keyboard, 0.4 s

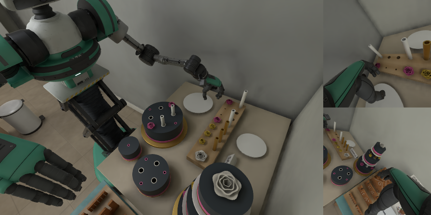R -252 303 128, 0 100 -1, 97 -1 -24, 96, tips 15 -12 123, 21 106 124, 4 106 125, -13 107 122, -28 104 102. L 193 570 603, -1 100 1, -99 -1 -12, 47, tips 15 -15 125, 24 -77 125, 7 -78 125, -10 -40 66, -22 -39 60. Base. Camera 678, -8 71 70, 99 11 0

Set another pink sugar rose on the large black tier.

L> d78 f22 w13 x1
